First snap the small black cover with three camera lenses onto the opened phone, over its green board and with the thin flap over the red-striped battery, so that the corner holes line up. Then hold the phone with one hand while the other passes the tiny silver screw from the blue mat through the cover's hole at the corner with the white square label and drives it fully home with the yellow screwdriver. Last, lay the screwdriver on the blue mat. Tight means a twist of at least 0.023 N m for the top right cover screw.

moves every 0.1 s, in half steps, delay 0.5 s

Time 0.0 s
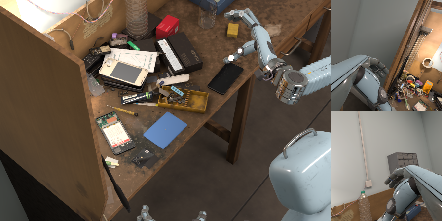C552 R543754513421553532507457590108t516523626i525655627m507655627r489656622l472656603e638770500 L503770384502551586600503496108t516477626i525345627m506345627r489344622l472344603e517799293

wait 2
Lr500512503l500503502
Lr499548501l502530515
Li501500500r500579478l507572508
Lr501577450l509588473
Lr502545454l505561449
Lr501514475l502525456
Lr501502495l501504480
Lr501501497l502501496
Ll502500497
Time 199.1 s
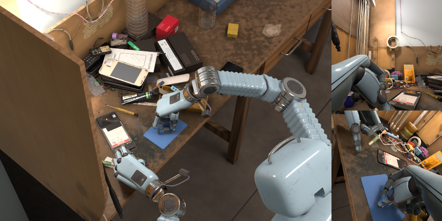C552 R501842499522598500403522501000t523577627i524592625m505562578r490558572l479558567e596816511 L467833468487560579581552474026t513480626i520437577m505438578r491437572l479439562e489857354

L502492501497502500500t499503499
L502486504493502499500
L501478508487504500500
L500472510487506500500t500503499
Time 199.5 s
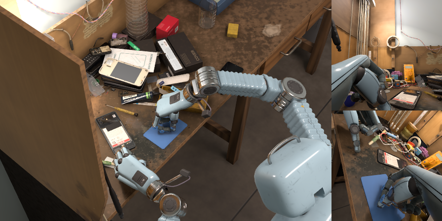C552 R501842499522598500402522501000t523577627i524592625m505562578r490558572l479558567e596816511 L468833468487560579581552474023t513477627i520437577m505438578r491437572l479439562e488856354

L501474508489506501500t500503499
L501482506490504500500t500503499
L502492501t500503499
L501496498
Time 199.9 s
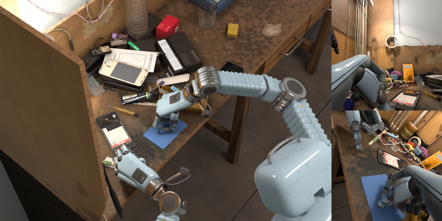C552 R501842499522598500403522501000t523577627i524592625m505562578r490558572l479558567e596816511 L468831468488563577581551471023t513477627i520437577m505438578r491437572l479439562e487854355

hold
L500498500t500501499
Li500498505m500498506
Lt500501500i499498506m499498507
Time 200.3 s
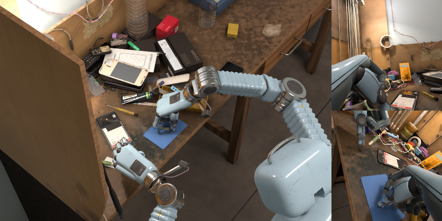C552 R501842499522598500402522501000t523577627i524592625m505562578r490558572l479558567e596816511 L468827470490569572580548464025t513479626i520437577m505438578r491437572l479439562e484847357

Lt500503499i500498506m499498506
Li502497506m500497507
Lt500503499i502497506m501497506
Li502497506m501497506
Lt500499500i501496505m500496506
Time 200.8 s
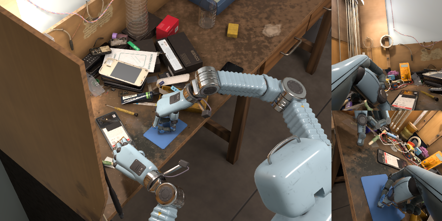C552 R501842499522598500403522501000t523577627i524592625m505562578r490558572l479558567e596816511 L468827470490569571580548464028t513481625i520436580m505437581r491437572l479439562e484846357

Li500496506m500496506
Li500496506m500496506
Lt500501499i500496505m500495506
Lt499502499i500495505m500495506
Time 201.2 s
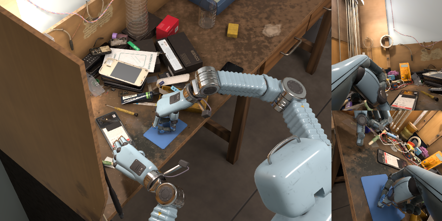C552 R501842499522598500403522501000t523577627i524592625m505562578r490558572l479558567e596816511 L468827470490569571580548464032t513482625i522433588m505434590r491437572l479439562e484846357

Lt499503499i500495505m500495506
Lt499503499i500495505m500495506
Lt500501500i500495505m500494506
L501500506494504501500t500499501i500494505m500494506
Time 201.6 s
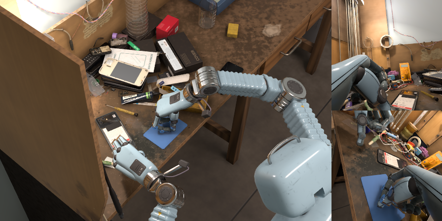C552 R501842499522598500403522501000t523577627i524592625m505562578r490558572l479558567e596816511 L468827470490569571580548464036t513482625i522428595m505429597r491437572l479439562e484847357

L500500510487506500500t500498501i500494505m500494505
L500498516477510500500t500498501i500494505m500493505
L501500521469514501500i500493504m500493505
L501498524467516499500i500493504m500493505
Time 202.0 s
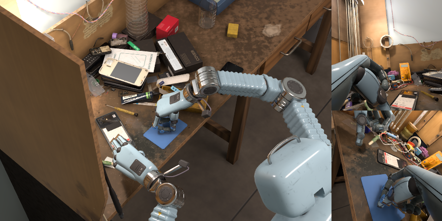C552 R501842499522598500403522501000t523577627i524592625m505562578r490558572l479558567e596816511 L468827470490569571580548464046t512485623i522422601m505423605r491437572l479439562e484847357

L500498523467514499500i500493504m500493505e487442526
L501500524466514501500i500493504m500492505
L502500527466516501500i500493503m500492504
L502500527467516499500i500492504m500492504
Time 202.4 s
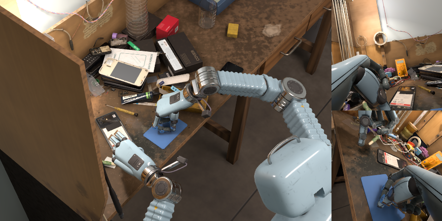C552 R501842499522598500403522501000t523577627i524592625m505562578r490558572l479558567e596816511 L468827473494578562577543453049t512481625i522415607m505415612r491437572l479439562e482842359

L500500526467516499500i500492503m501492504
L500500526466516501500i501492503m501491504
L500502528469514501500i501492502m500491503
L492504535472512500500i501492502m500491502
